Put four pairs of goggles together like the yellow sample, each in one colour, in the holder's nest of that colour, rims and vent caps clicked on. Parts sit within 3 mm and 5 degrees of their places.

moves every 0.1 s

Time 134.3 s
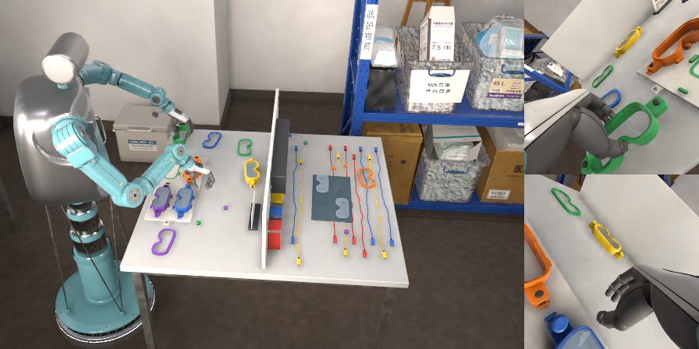C537 R436855707496600499597504524030t515524624i521569626m504569625e376813639 L400854810500600501400500505041t515482624i521426625m504426625e311775816

R549502461501494498500e521488474 L497494437
R547504463500494498500e515491481 L496498436499501500500
R542507467500495498500e513491486 L497497436
R530511477501497498500 L498497436
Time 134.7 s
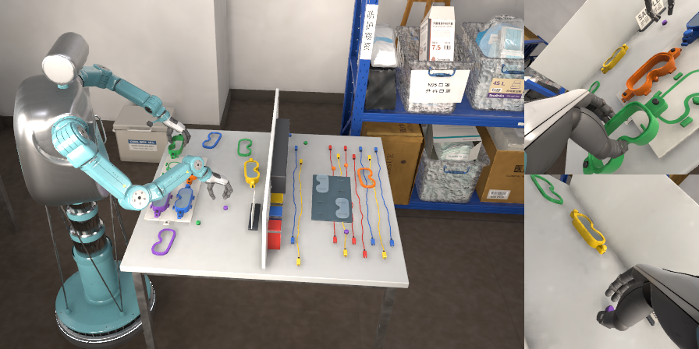C537 R456857692499600499595502531030t515524624i521569626m504569625e384808631 L399852784500600500400500506041t515482624i521426625m504426626e312781813

R517514487 L497498436
R507510494 L497500440
L497502446500501501500
L498508461
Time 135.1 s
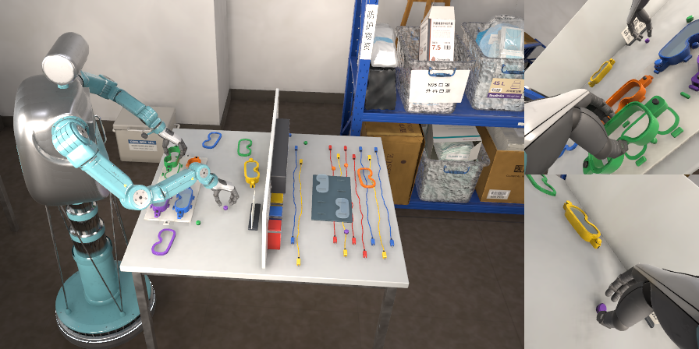C537 R461861688500600500595500532030t515524624i521569626m504569625e385807630 L398852759500600500400500506041t515482624i521426625m504426626e318791806

L499513477
L499511491
L500506497
hold
